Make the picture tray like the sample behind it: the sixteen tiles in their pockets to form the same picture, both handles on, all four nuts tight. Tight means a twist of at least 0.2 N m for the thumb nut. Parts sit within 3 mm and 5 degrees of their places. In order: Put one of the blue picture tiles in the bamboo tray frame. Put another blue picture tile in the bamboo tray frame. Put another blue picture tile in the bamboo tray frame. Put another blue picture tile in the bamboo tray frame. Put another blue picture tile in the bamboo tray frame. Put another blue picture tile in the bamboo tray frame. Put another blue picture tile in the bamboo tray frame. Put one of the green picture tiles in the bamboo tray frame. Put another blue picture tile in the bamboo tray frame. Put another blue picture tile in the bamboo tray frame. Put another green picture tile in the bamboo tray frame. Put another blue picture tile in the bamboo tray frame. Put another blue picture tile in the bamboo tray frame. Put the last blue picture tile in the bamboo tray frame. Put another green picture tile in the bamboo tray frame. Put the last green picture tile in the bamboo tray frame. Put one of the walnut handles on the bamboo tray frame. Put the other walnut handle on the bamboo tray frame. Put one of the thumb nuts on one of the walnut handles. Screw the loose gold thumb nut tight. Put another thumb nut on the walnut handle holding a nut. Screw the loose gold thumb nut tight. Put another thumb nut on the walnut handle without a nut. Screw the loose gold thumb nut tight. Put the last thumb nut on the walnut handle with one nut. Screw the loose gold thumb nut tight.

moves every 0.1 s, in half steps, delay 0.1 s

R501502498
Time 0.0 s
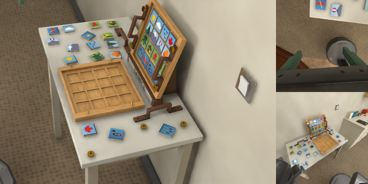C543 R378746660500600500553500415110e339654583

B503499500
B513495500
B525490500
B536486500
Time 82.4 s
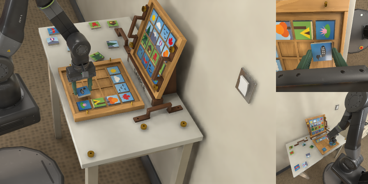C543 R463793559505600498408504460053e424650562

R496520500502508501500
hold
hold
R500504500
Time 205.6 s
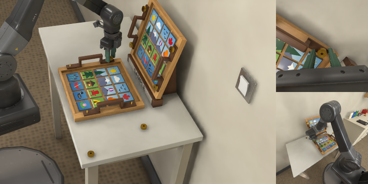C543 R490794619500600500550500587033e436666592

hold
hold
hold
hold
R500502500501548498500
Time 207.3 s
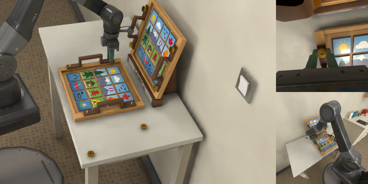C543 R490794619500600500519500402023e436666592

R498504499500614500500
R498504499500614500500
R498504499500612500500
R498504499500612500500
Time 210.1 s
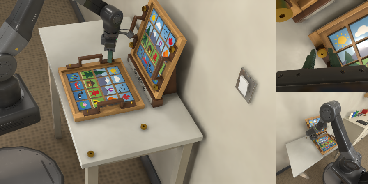C543 R490794620500600500504500400033e436666592

R499502497500400500500
R501502498500398500500
R498504499500404500480
R498504499500442500500
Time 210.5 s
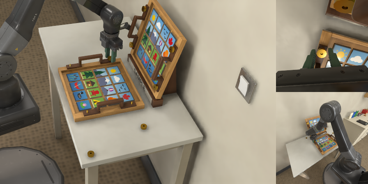C543 R490794619500600500572500431033e436666592

R500502500500482500500
R500502500500498500500
hold
hold
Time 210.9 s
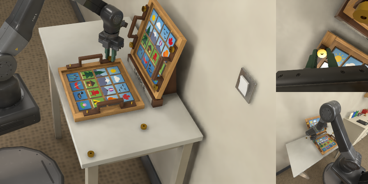C543 R490794619500600500583500444023e436666592

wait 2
R498504499500542500500
R498504499500586500500
R498504499500600500500
R498504499500600500500
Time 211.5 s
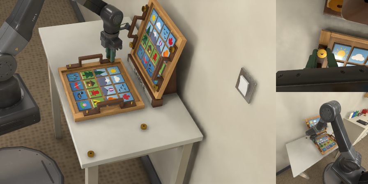C543 R490794619500600500553500415023e436666592

R498504499500600500500
R498504499500600500500
R498504499500600500500
R498504499500600500500
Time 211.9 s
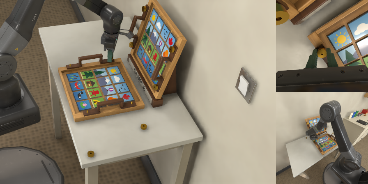C543 R490794619500600500479500402023e436666592

R498504499500600500500
R498504499500600500500
R498504499500600500500
R498504499500600500500
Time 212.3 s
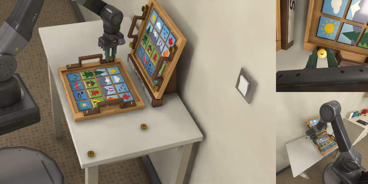C543 R490794619500600500417500444023e436666592

R498504499500602500500
R498504499500596500500
R498504499500560500500
hold
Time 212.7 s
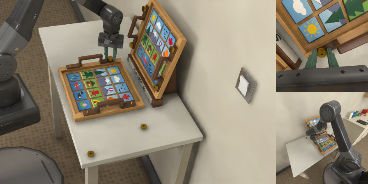C543 R490794619500600500401500511026e436666592

R498504499500504500500
hold
R498504499500500500515
R498504499500500500508
hold
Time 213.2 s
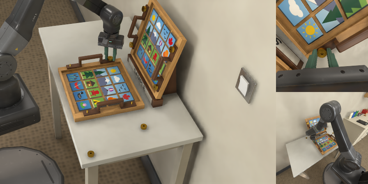C543 R490794619500600500401500515025e436666592

hold
hold
hold
R500500500
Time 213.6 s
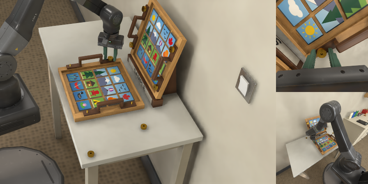C543 R490794619500600500401500515033e436666592

R500484500
R496470503500498500509
R487472523498490499500
R480482548497482496500
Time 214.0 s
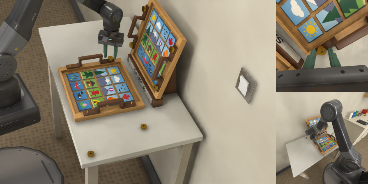C543 R490791620500600500401500515033e434664591

R482492571494468493500
R497500585493456492500
R532504582490450493500
R566504567490448493500
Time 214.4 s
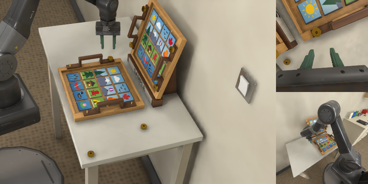C543 R487787634505600497401505491042e429666598

R585504549489448495500
R595504534487448494500
R599508525487448494500
R596514517487450494500
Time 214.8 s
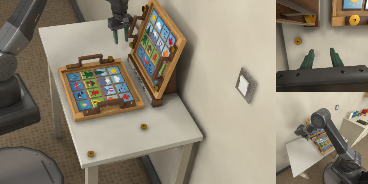C543 R505787646512599491412506452042e437677606

R583526511486452496500
R564536506486456496500
R535536501490470498500
R512530499495484497500
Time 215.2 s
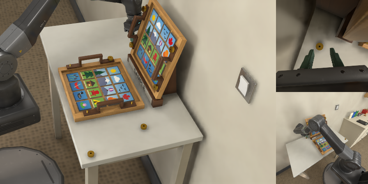C543 R523792650519597486436501423042e447690612

R501516498
hold
hold
hold
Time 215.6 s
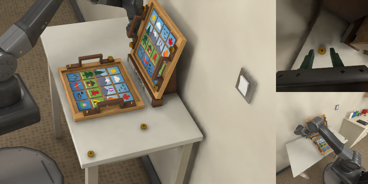C543 R525796650521597485442500419042e448693613

hold
R498500499
R498498499
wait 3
R499520497
R499536497
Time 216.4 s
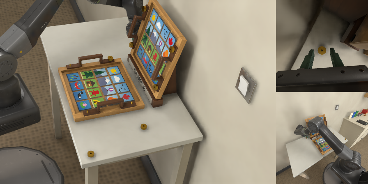C543 R525796650521597485442500419042e448693613

R500530500
R500516500
R498508499
hold
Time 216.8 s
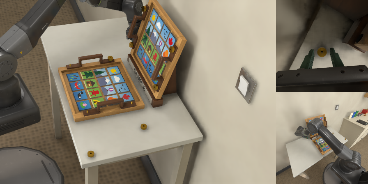C543 R525802650521597485442500419042e449696614

hold
R499500497500498500472
hold
hold
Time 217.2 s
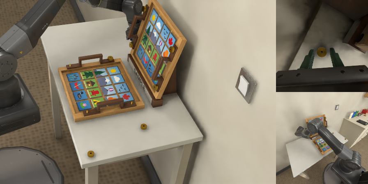C543 R525802650521597485442500419042e449696614

hold
hold
hold
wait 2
R498484499
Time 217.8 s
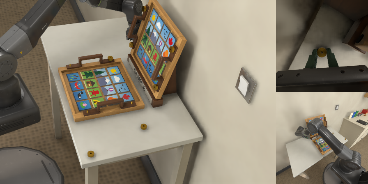C543 R525802650521597485442500418025e449696614

R494466499500498500500
R471448500498488504500
R447440499498474508500
R423446495498452514500
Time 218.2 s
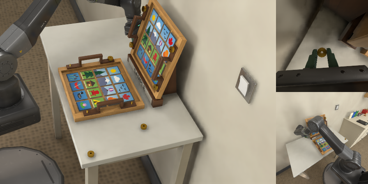C543 R520793650520597486448498415025e446691612

R405466486496434518500
R398484478496426518500
R396496471498422519500
R399500466499422517500
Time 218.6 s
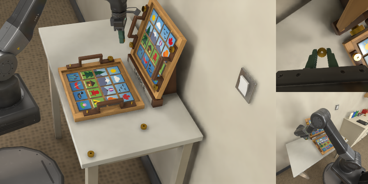C543 R500786646514599492497492400025e435676606

R400504459501422516500
R402504454502422514500
R407504449506422512500
R408504447506420510500
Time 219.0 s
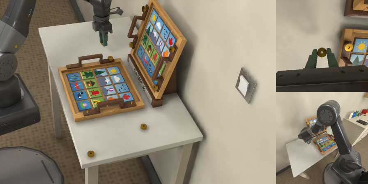C543 R478786637506600499555496417025e425664598

R409502444506420510500
R411502440509420509500
R415504436510422507500
R419504433511422505500
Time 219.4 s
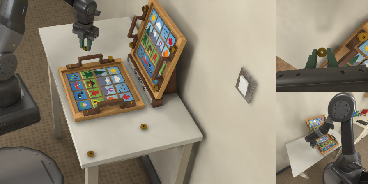C543 R458786624498600507593505464025e416655588

R422502430514420504500
R429502425515420501500
R443502424518422500500
R486502445518426500500
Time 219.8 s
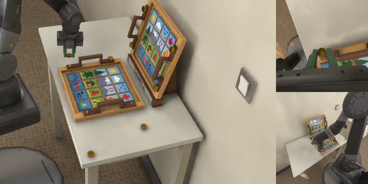C543 R442786608490598515597506524025e409649577

R527504471516434499500
R532514489510454498500
R516522499505474498500
R505516503503488499500
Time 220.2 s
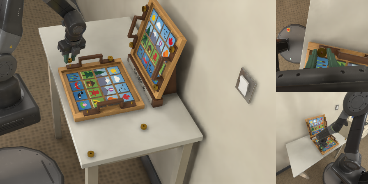C543 R445788602484597519579501562025e413649573

hold
R500504500501500498500
hold
hold
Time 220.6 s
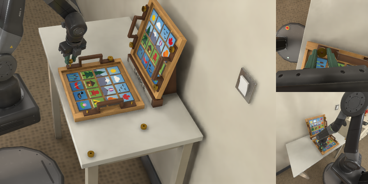C543 R445789603484597520576500564025e415650574

hold
hold
hold
R500506500
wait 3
R500510500
R500516500
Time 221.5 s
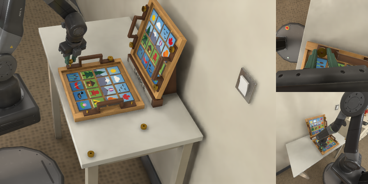C543 R446789603484597520577500564025e415650574

R500516500
R500512500
R500512500
R500512500
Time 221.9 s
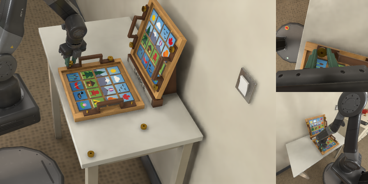C543 R446791603484597520577500564025e417651576

R500510500
hold
R500504500500500500500
hold
R500504500500500500514
R500504500500500500508
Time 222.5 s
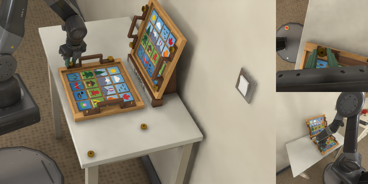C543 R445793603484597519576500564025e418652577

hold
hold
R500504500501496498500
R498504499500472491500
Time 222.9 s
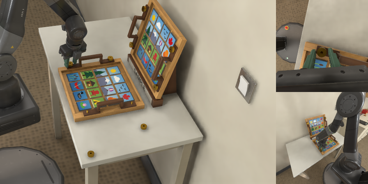C543 R446793603484597519576500564033e418652577

R498506499499446484500
R500506500500436482500
R500506500498434481500
R498504499497432483500
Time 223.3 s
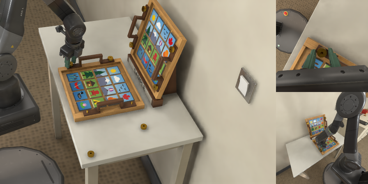C543 R446793603487598514550494586033e416652579

R498504499496432485500
R501504498495434487500
R500504500495434487500
R500504500493434488500
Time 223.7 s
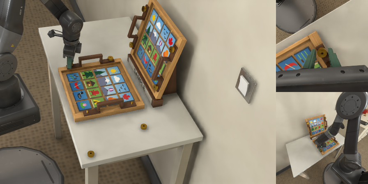C543 R446793603494600506499494600033e413651581

R498504499492438489481
R501504498495462496500
R501504498498488499500
hold
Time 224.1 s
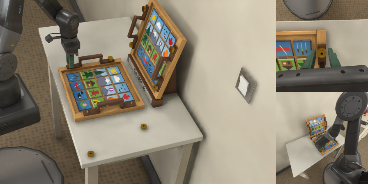C543 R445793603500600500458500591033e411651583

hold
hold
hold
hold
R498504499500548500500
